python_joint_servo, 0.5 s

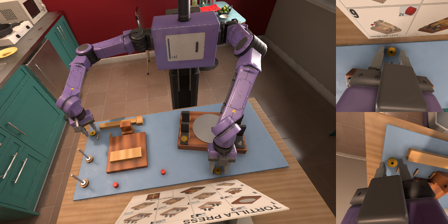R joints 71 80 104 89 55 102 -55, 483 -505 42, 1 0 -100, -53 85 0, 38. L joints 106 2 37 49 -29 -64 43, 692 100 45, 24 -2 -97, -9 -100 0, 44. Torso joints 765. Base. Camera 950 -41 709, -65 -8 -76, -1 100 -9
right.servo_j([1.236, 1.392, 1.818, 1.548, 0.957, 1.787, -0.958])
right.gripper.move(0.038)
left.servo_j([1.854, 0.028, 0.642, 0.856, -0.502, -1.108, 0.756])
left.gripper.move(0.044)
torso.move(0.765)
base.move(0.000, 0.000, 0.000)

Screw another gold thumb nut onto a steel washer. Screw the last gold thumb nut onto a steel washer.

right.servo_j([1.209, 1.383, 1.800, 1.540, 0.978, 1.726, -0.929])
left.servo_j([1.807, 0.020, 0.639, 0.818, -0.509, -1.076, 0.724])
